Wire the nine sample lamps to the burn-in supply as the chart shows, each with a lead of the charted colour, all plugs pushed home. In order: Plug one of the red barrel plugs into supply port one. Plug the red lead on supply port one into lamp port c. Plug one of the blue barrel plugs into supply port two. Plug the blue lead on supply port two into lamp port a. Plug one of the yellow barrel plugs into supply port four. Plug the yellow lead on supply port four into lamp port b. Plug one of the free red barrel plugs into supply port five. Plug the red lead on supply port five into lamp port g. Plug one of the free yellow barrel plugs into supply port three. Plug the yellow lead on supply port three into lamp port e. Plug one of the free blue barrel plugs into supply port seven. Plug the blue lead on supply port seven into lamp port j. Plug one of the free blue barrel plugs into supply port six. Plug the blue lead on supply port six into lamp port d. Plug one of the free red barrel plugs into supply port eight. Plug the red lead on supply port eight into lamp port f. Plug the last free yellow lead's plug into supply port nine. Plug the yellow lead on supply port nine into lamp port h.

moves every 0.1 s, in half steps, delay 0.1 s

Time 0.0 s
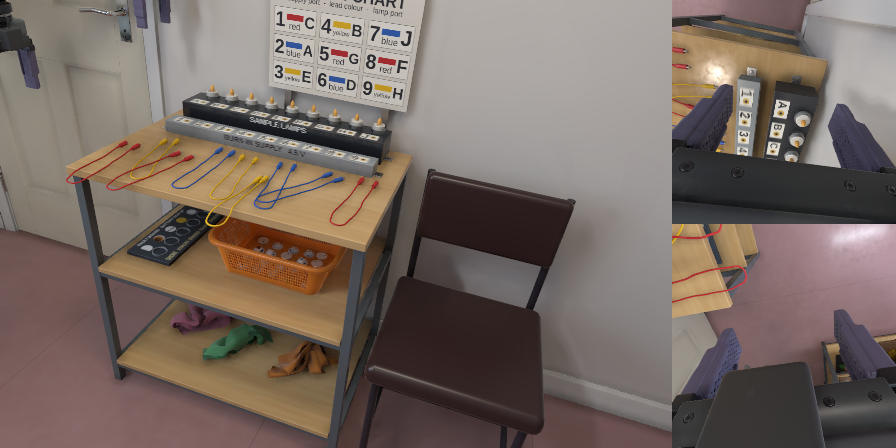C531 R347587483500600500469500405094e257525485 L375575615500600500531500595094e285529607

hold
B502500500
B507499499
B514497498
B521495497
B527494496
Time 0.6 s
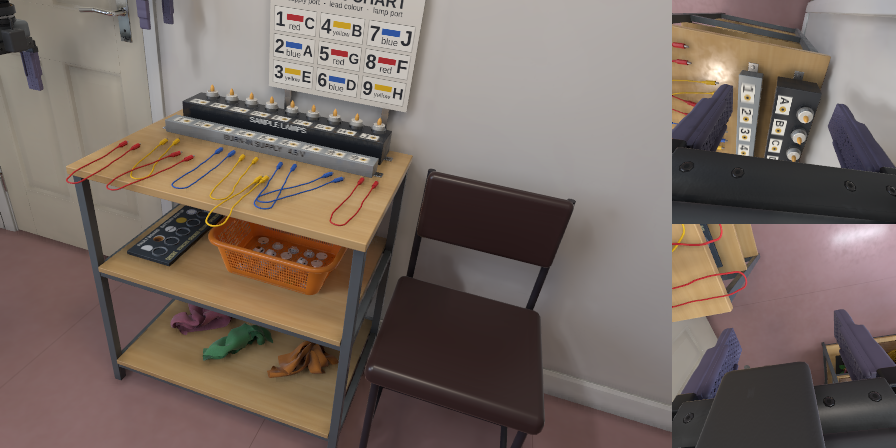C531 R351587480500600500469500405094e259525484 L378576613500600500532500595094e288529605

B533493496
B540492495
B545491494
B550490493
B554489493
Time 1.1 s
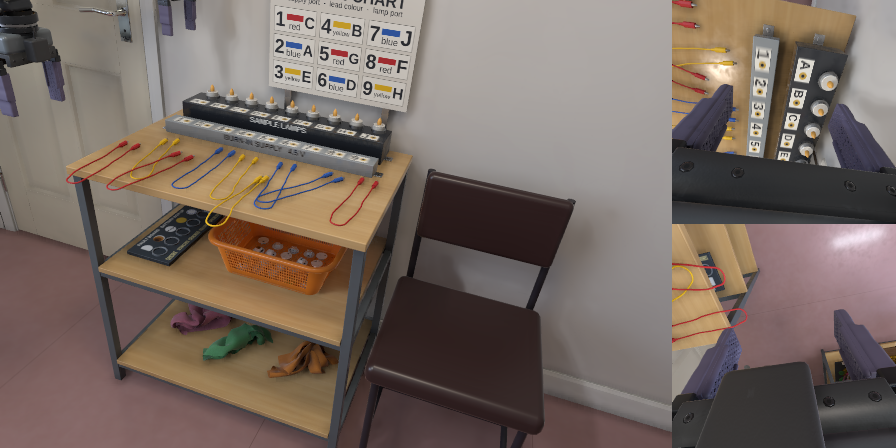C531 R368587467500600500467500406094e276525473 L399575599500600500533500594094e306529594

B558488492
B562487491
B565486491
B566486491
B567486491
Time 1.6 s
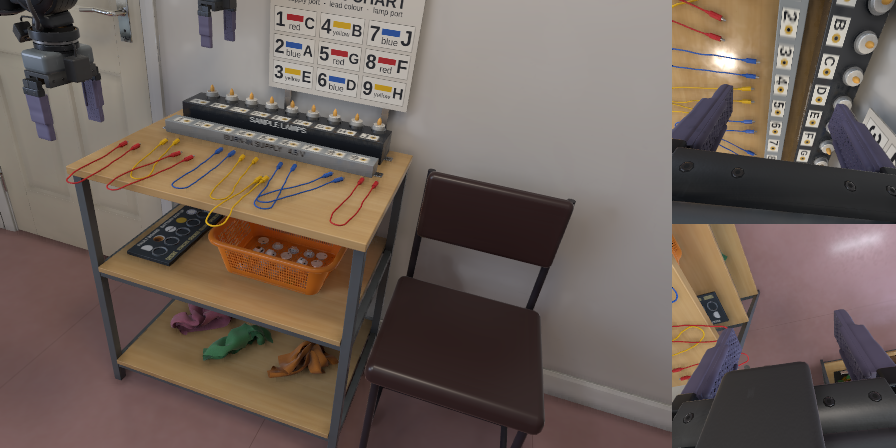C531 R393587447500600500464500407094e303525455 L427576578500600500536500593094e337529575

B568486491
B569486491
B568486491
B567486491
B564486491
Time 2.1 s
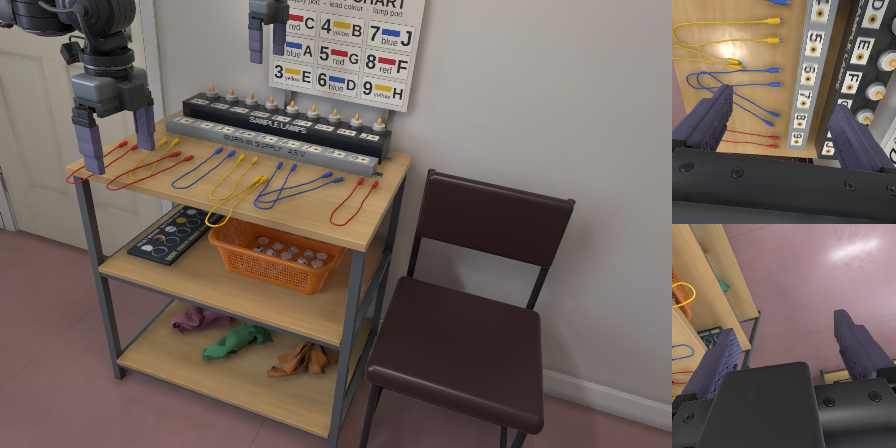C531 R423587422500600500461500408094e333525433 L462575551500600500539500592094e372529551

B562487491
B559488492
B555489493
B551489493
B546490494
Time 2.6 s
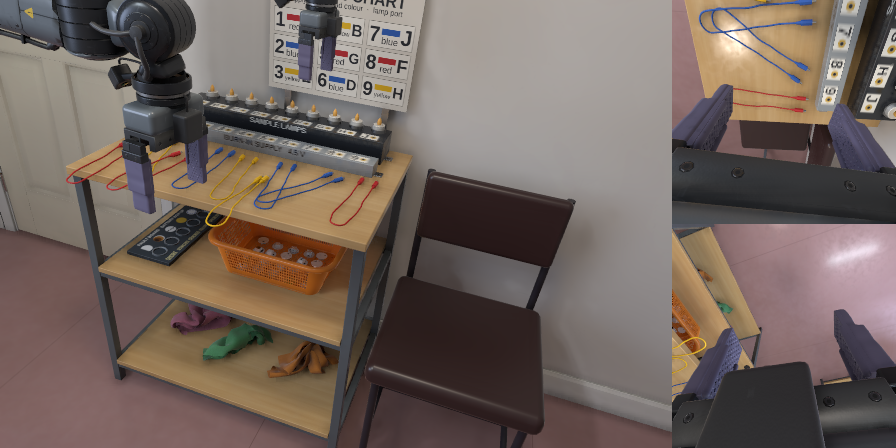C531 R451587396500600500458500409094e359525412 L494575524500600500543500590094e402529529

B541492494
B535493495
B528494496
B522496497
B515497498
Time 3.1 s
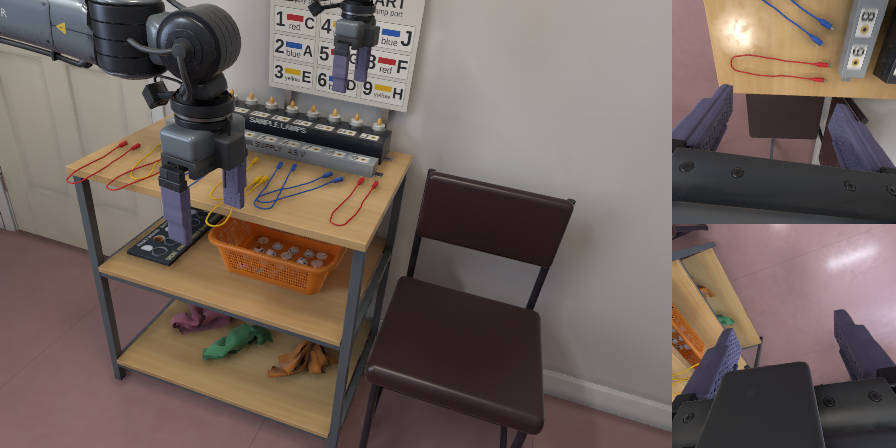C531 R466587381500600500456500410094e375525398 L512575509500600500544500590094e421529514

B509498499
hold
hold
hold
hold
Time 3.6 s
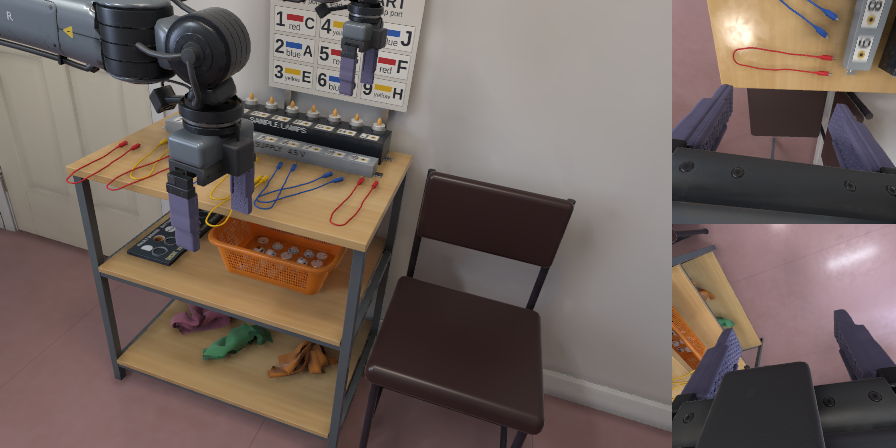C531 R468587379500600500456500410094e379525395 L514576507499600500545500589094e424529511

hold
L484504502500500500460
L462508507502502499460
L432516510505506496460
L409522513509512495500
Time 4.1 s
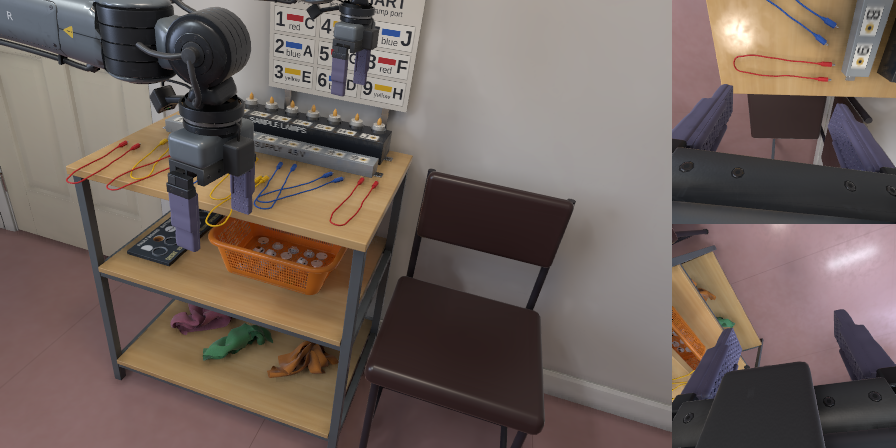C531 R468587379500600500456500410094e379525395 L508577508501600501546499589094e420530512

L394526515512516496500
L392526514513518494465
L389526514515518496500
L389526514518520496500
L390528515519522498500
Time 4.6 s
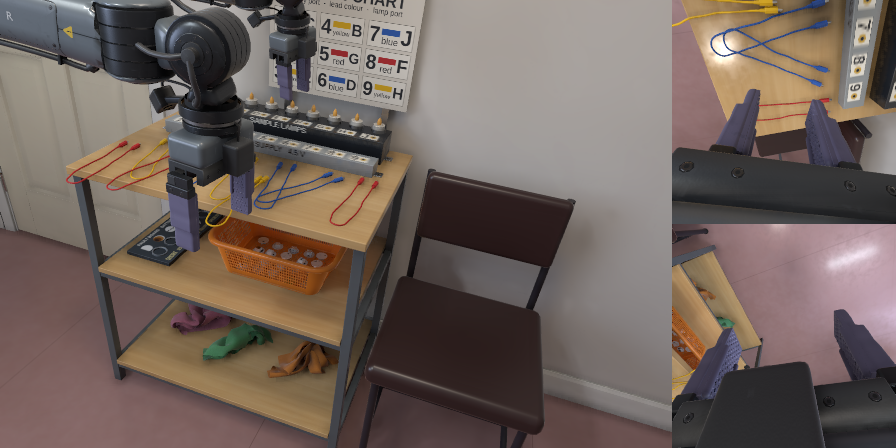C531 R468587379500600500456500410094e379525395 L479584512507599514559485579046e390531526

L391530517520522500500
L393530516521520501500
L396528516520520502500
L399530514519522505500
L402532514521522507500
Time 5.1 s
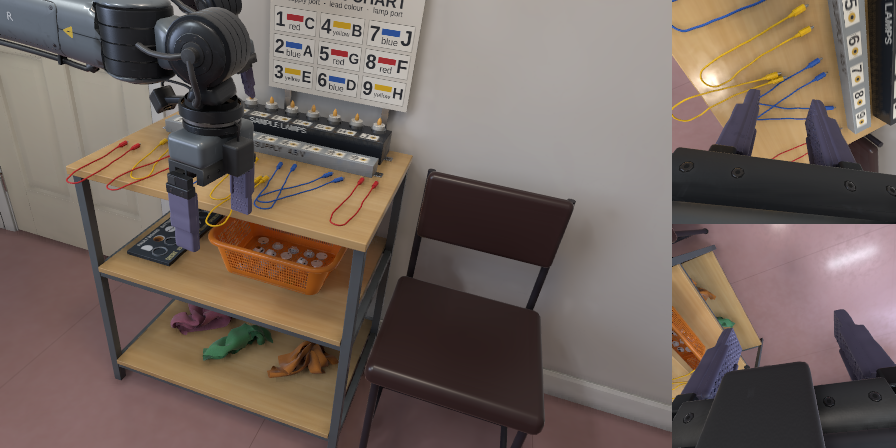C531 R468587379500600500456500410094e379525395 L448592517512594531574471561046e383515562

L407530517522522508500
L411530522523520510500
L408534522524522511500
L406536523526524513500
L403538526528528516500
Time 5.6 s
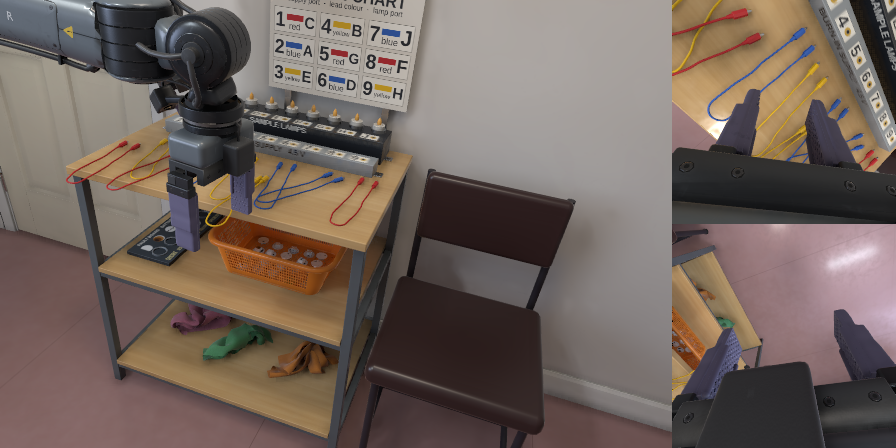C531 R468587379500600500456500410094e379525395 L421601523514586549587466535046e408505574

L399540526529530518500
L400542528529530521500
L401544530529530523500
L401544530529532523500
L404544527527532525500
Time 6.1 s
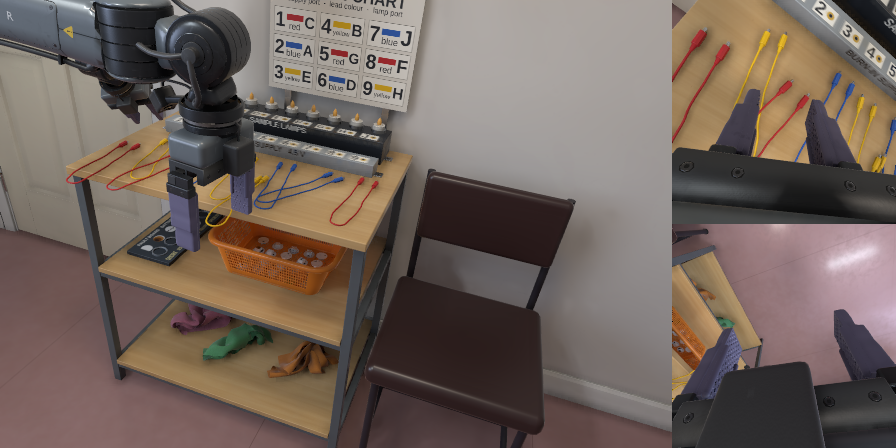C531 R468587379500600500456500410094e379525395 L393612533516573567598479500046e410515563

L413542525523528525500
L426538523519524524500
L451530516512516516500
L474520505506508508500
L490510503502504503500
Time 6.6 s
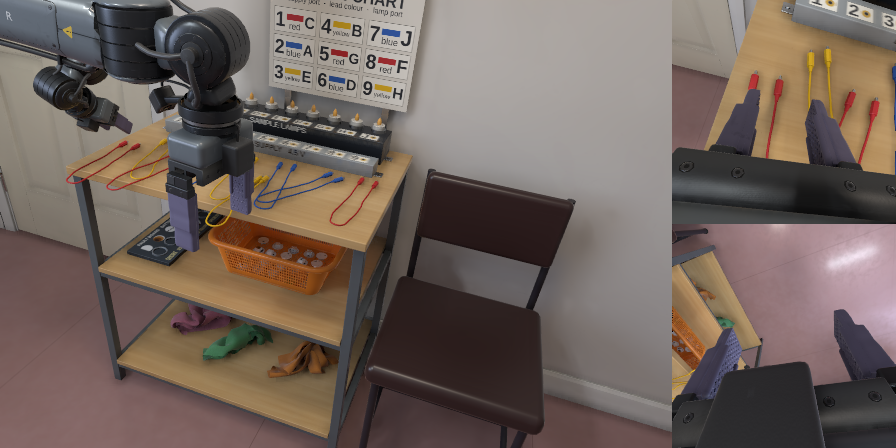C531 R468587379500600500456500410094e379525395 L373622539520563575597499476046e399523551

hold
hold
hold
L504506512500500500477
L507512525502500499500
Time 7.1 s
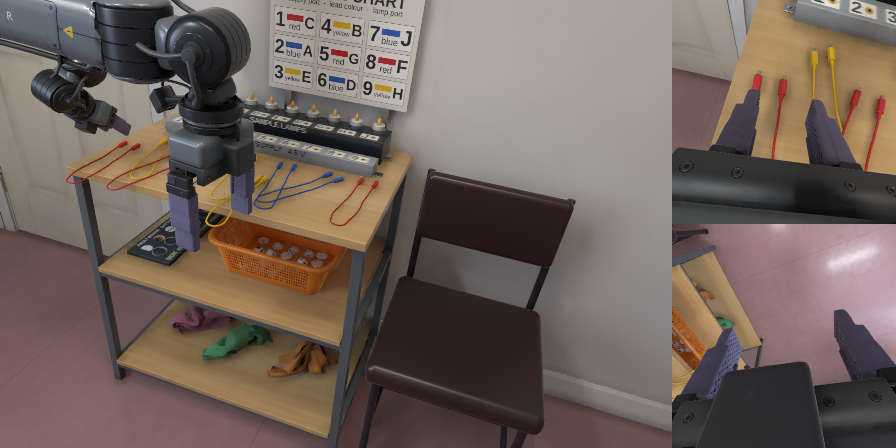C531 R468587379500600500456500410094e379525395 L372623539520563575597500474046e398524549

L511524537506500498500
L514536540507500499500
L511542537507500499500
L512542534506502498500
L507540525
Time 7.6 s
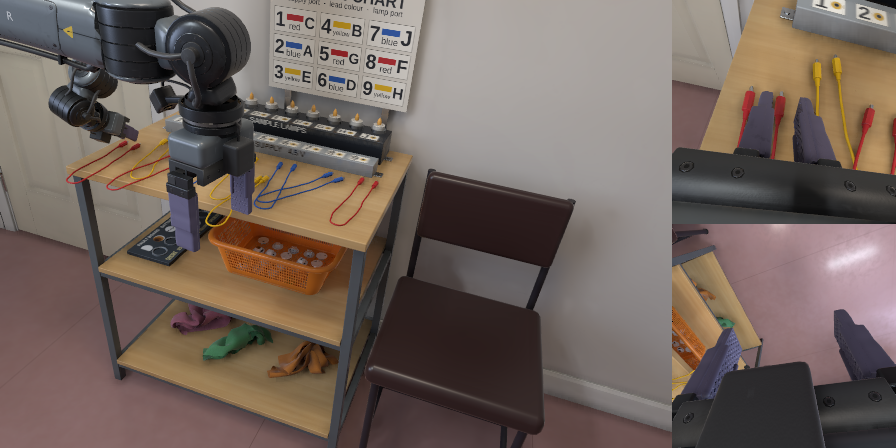C531 R468587379500600500456500410094e379525395 L376632549521558579597500474023e397526546

L504534515
L502526509
L501520504
L501510502
hold
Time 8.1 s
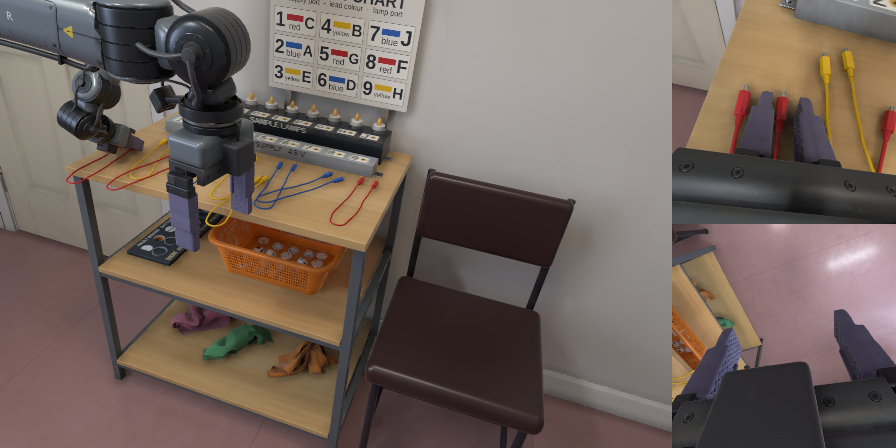C531 R468587379500600500456500410094e379525395 L377639553522557579596500473023e395528539

L500504500500500500477
hold
hold
hold
hold
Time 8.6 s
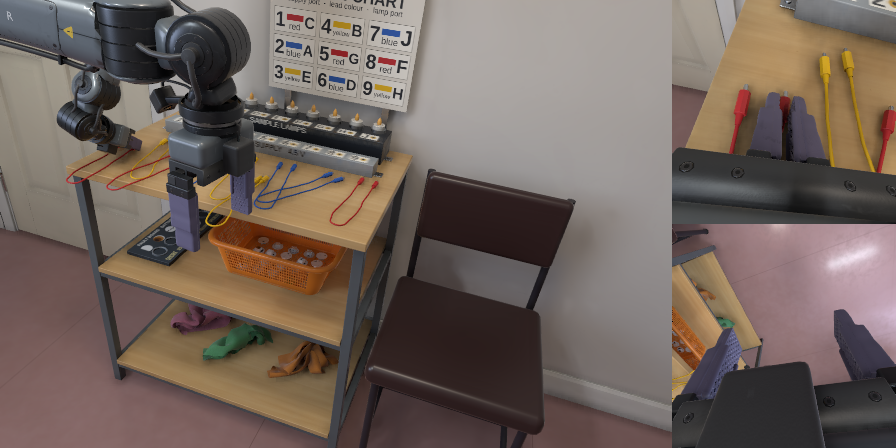C531 R468587379500600500456500410094e379525395 L377639553522556580596500474011e395528539

hold
hold
hold
L502494503496496498500
L507480505493490495500
L515464516486474486500
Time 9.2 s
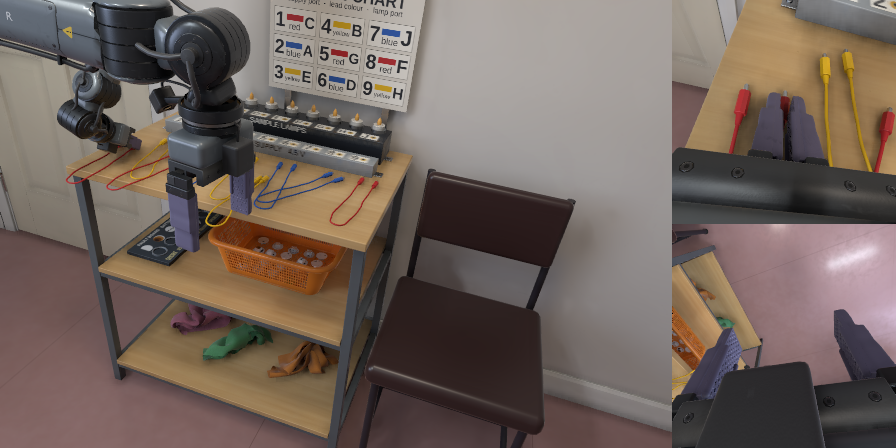C531 R468587379500600500456500410094e379525395 L377638553521558579597498476010e395528540

L524456524480458475500
L530456532476450466500
L532464531472448461500
L530470532469448458500
L529474533468450456500
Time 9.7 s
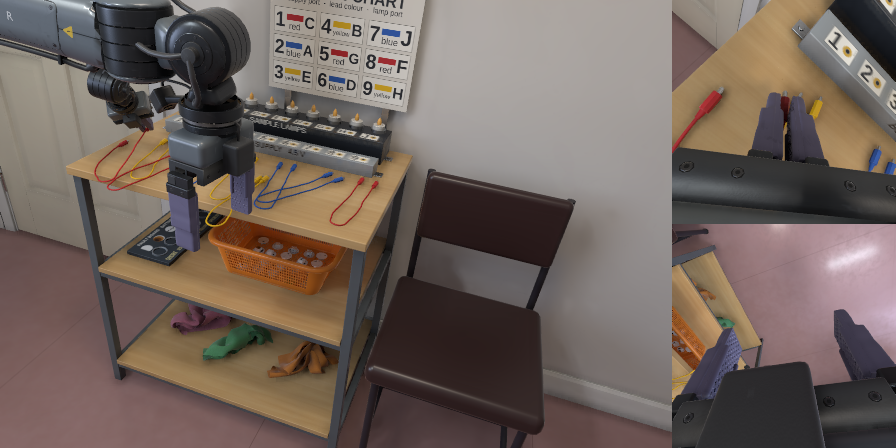C531 R468587379500600500456500410094e379525395 L384627560507571570593470521010e402515564

L526478533468452456500
L526480533467452455500
L522484534466454453500
L519486534464456454500
L517488535464458454500
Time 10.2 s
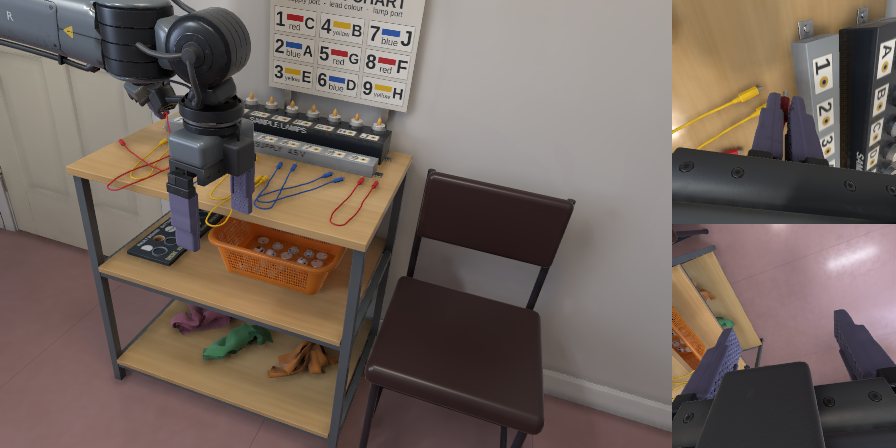C531 R468587379500600500456500410094e379525395 L391622569514587548554453570010e406498580

L516488536463458453500
L514492537460460453500
L513496539460460453500
L513500539460462455500
L511502537459466458500
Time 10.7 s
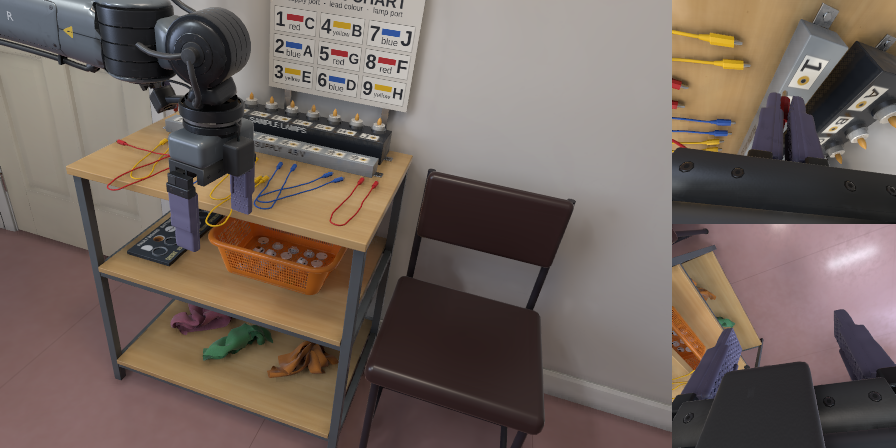C531 R468587379500600500456500410094e379525395 L396619579539589523502474596010e401492585

L510508535466472466500
L508516532475478474500
L507520522486488486500
L504520512
L505514506
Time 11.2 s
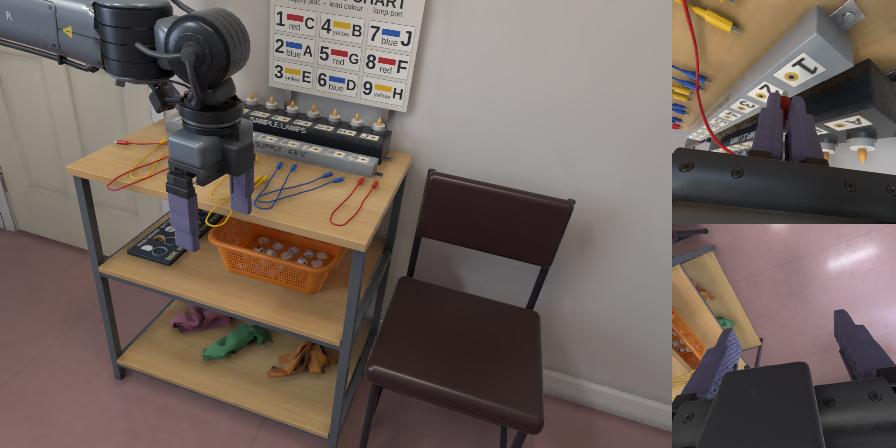C531 R468587379500600500456500410094e379525395 L399623586556582511479501598010e388497580

hold
hold
hold
hold
L500508503
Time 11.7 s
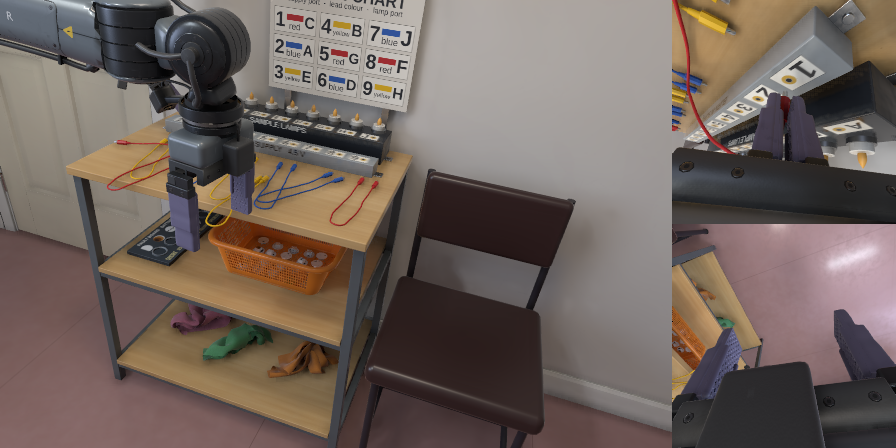C531 R468587379500600500456500410094e379525395 L400624587556582512479500598010e388498579

L501514504
L501514502
L500512500
L500512500
L500514500
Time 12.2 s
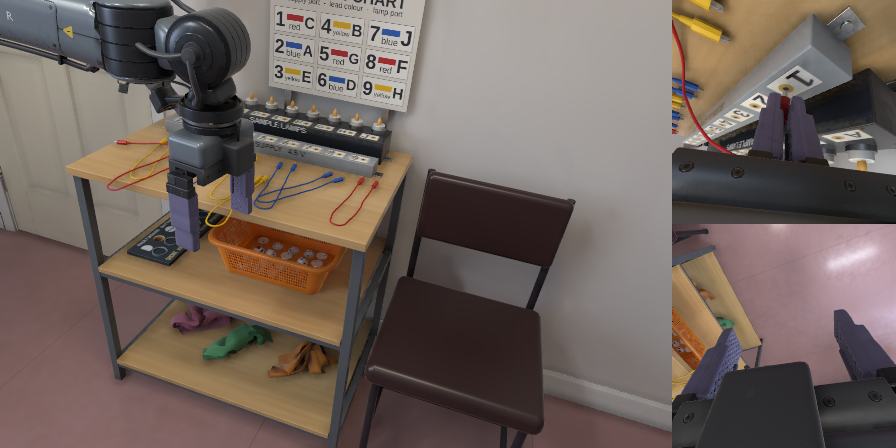C531 R468587379500600500456500410094e379525395 L400627588556582512480500598010e386501577

L497514500
L495516497500500503500
L495518497
L495518497
L495514497
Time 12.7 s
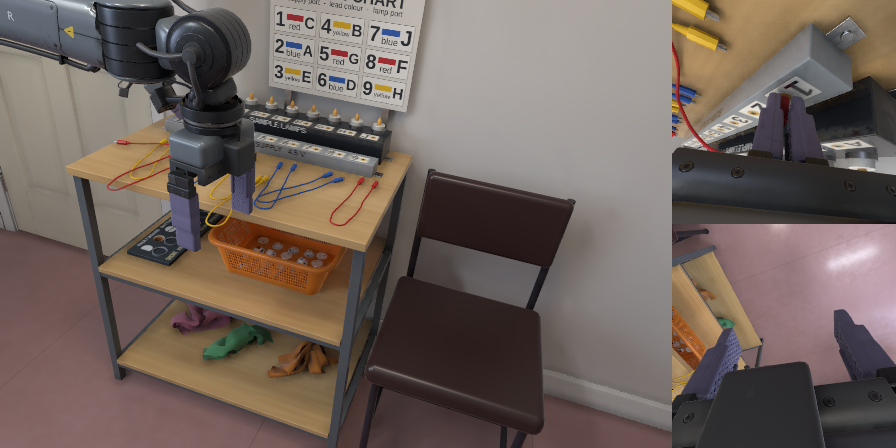C531 R468587379500600500456500410094e379525395 L400630588556582511480500598010e385503575

hold
hold
L498506497500500503500
L500502500500500500513e507502499
L500500500
hold
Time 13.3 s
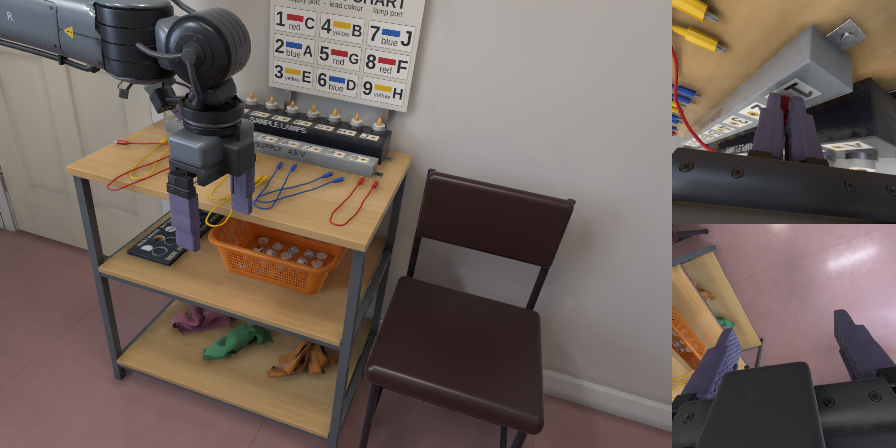C531 R468587379500600500456500410094e379525395 L400630588557581512480500598010e385504574

hold
hold
hold
L499498498
L491488495
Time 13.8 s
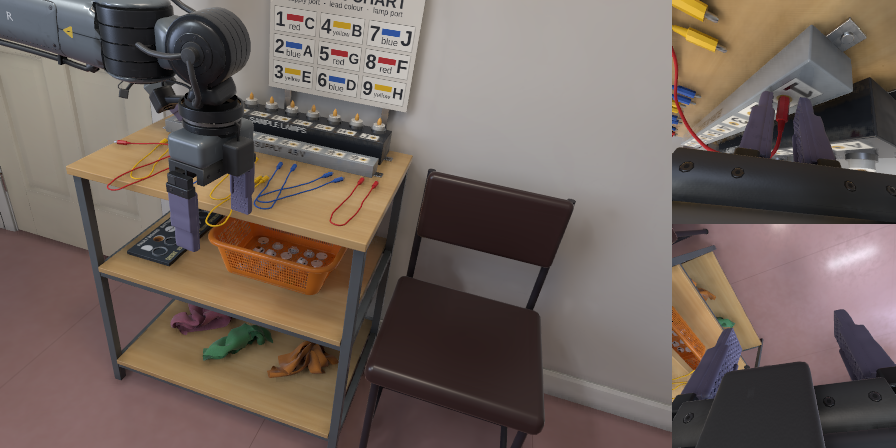C531 R468587379500600500456500410094e379525395 L400630588557582512480500598023e385504574

L480474490500500503500
L471466482501502514500
L469464474501504527500
L469470464501506543500
L469478458501508556500
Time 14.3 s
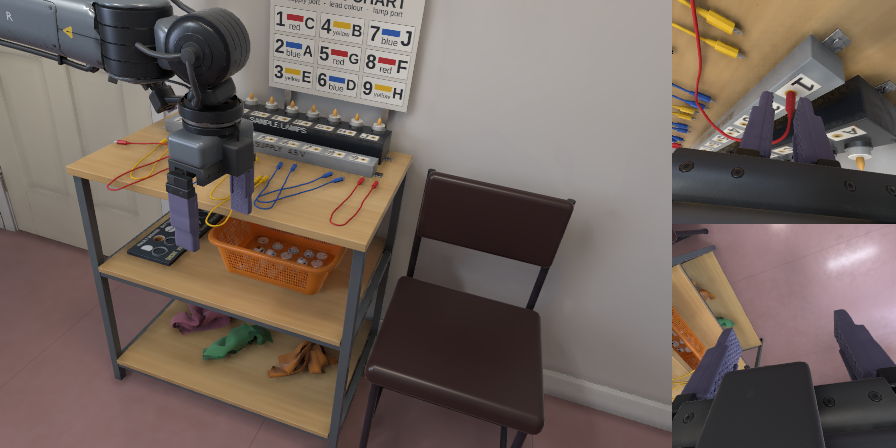C531 R468587379500600500456500410094e379525395 L393622582544589512481496598023e391495582

L474484457500508561500
L478492459498506562500
L480498462496506559500
L484500464496504557523
L483504465495502558500
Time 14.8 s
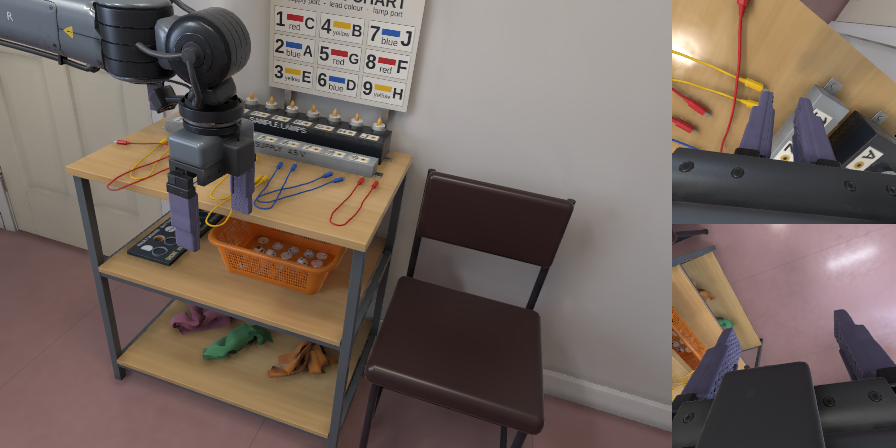C531 R468587379500600500456500410094e379525395 L386619572496599510492489599023e415481588

L482510464493502559500
L480516462490504561500e523562461
L479520458487502564500
L483524460488500556500
L487524467491502543500
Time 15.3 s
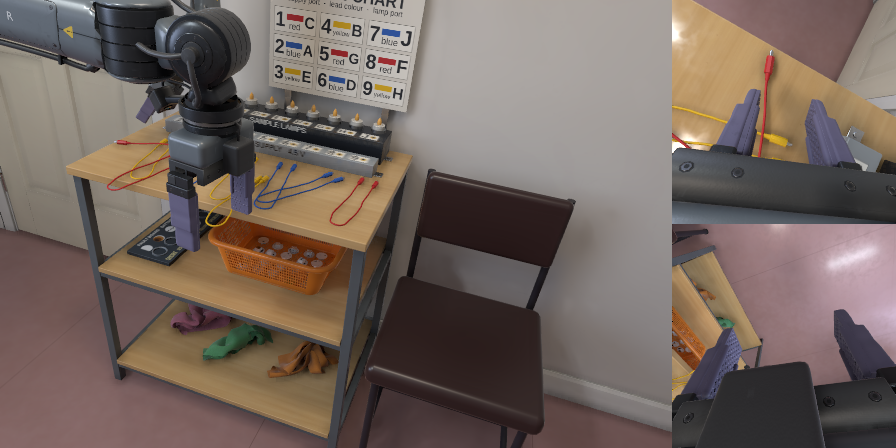C531 R468587379500600500456500410094e379525395 L380623561440580504500496600046e422493580

L491520479494502528500
L499514488497500512500
L499508498
hold
hold
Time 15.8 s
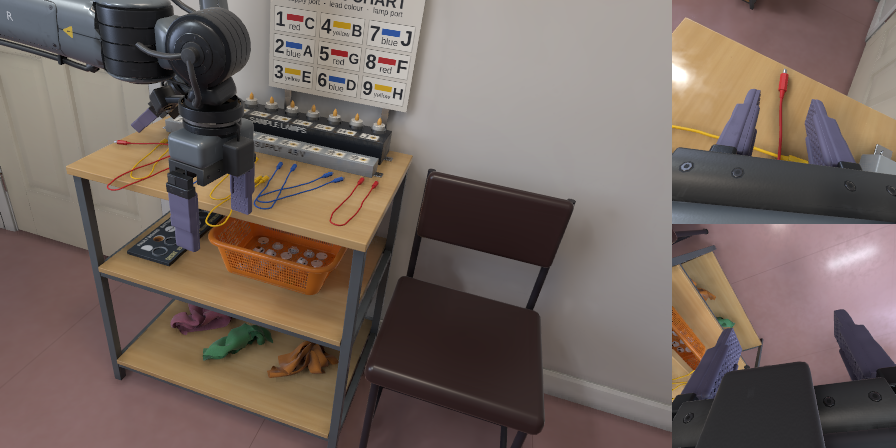C531 R468587379500600500456500410094e379525395 L378627557427568501501499600046e423506569

hold
L486506498498498501477
L469514499498496501500
L454526500500494500500
L452538500500492500500
L463542498500494500500
